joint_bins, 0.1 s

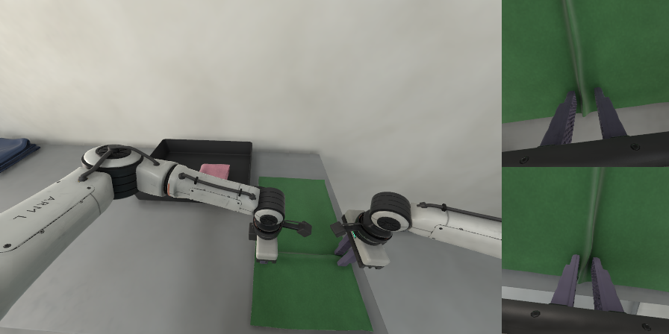R joints 70 59 -96 119 70 -75 -29, 365 -249 16, 0 1 -100, 100 3 0, 20. L joints 78 11 -104 101 75 -76 5, 353 -13 16, 0 -1 -100, -100 -3 0, 30. Torso joints 394. Base. Head 6 43. Camera 152 8 569, 73 7 -68, 10 -100 0

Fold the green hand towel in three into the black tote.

128 128 128 127 128 128 127 31 128 128 128 127 128 128 127 40 128 128 128 128 128 128
